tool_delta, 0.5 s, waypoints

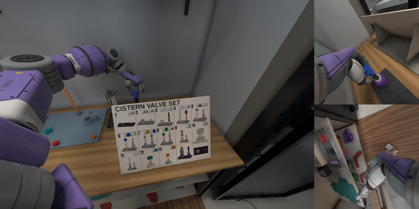R 121 661 -101, -75 13 65, 22 97 6, 96, tips 15 -12 123, 21 106 124, 4 106 125, -13 107 122. L -124 324 526, -1 100 -1, -100 0 5, 29, tips 15 -24 124, 24 -68 126, 6 -67 125, -10 -43 56. Base. Head 35 37. Camera 1338, 0 61 79, 100 0 0

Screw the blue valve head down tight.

R500500500t500500500i500500500m500500500r500500500 L500500500500500462509t501505500i500493500m500494500r500500501
